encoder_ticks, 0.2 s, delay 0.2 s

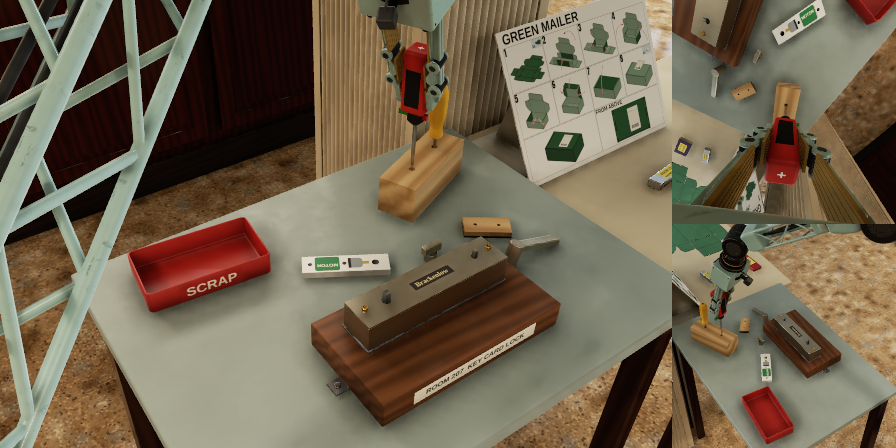R joints -37 51 67 -5 43 16, 900 632 228, 29 14 -95, -42 91 1, 41. Torso joints 152. Base. Camera 241 -161 778, 42 66 -63, 84 -54 0
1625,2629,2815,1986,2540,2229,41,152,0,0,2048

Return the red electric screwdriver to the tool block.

1625,2642,2828,1984,2513,2232,32,152,0,0,2048
